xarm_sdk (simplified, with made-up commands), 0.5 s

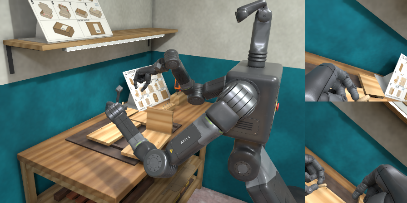R 522 -42 313, 29 1 -96, 96 5 29, 8, tips 15 30 124, 15 64 126, 6 44 75, -10 41 66, -21 39 60. L 586 20 219, -3 -95 -32, -100 1 5, 0, tips 18 -35 106, 20 -53 108, 6 -44 68, -10 -42 61, -21 -40 54. Base. Camera -106 1038 689, 43 -84 -34, -88 -47 3
right.set_servo_cartesian([522.5, -41.9, 313.4, 163.4, 0.0, 92.8])
right.set_gripper_position(73)
right.move_thumb(14.8, 30.5, 123.9)
right.move_index(15.3, 63.8, 125.5)
right.move_middle(6.4, 43.6, 74.6)
right.move_ring(-9.6, 40.6, 65.9)
right.move_little(-21.1, 38.8, 59.6)
left.set_servo_cartesian([585.6, 19.7, 218.7, 171.1, -71.0, -82.2])
left.set_gripper_position(0)
left.move_thumb(17.8, -34.5, 106.1)
left.move_index(19.7, -52.6, 107.8)
left.move_middle(6.4, -44.4, 67.6)
left.move_ring(-9.9, -41.6, 60.6)
left.move_little(-21.3, -40.1, 54.4)
base.move(0.0, 0.0, 0.0)

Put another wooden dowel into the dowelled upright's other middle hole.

right.set_servo_cartesian([522.2, -42.0, 298.3, 163.3, 0.1, 92.7])
right.set_gripper_position(74)
right.move_thumb(15.6, 30.4, 123.9)
right.move_index(14.7, 64.2, 125.6)
right.move_middle(6.3, 43.6, 74.6)
right.move_ring(-9.6, 40.6, 66.1)
right.move_little(-20.6, 38.8, 58.9)
left.set_servo_cartesian([585.3, 19.9, 204.9, 171.3, -70.9, -82.5])
left.set_gripper_position(5)
left.move_thumb(17.4, -34.7, 105.0)
left.move_index(19.4, -50.7, 105.8)
left.move_middle(6.4, -44.4, 67.7)
left.move_ring(-9.9, -41.7, 60.8)
left.move_little(-20.8, -40.0, 54.3)
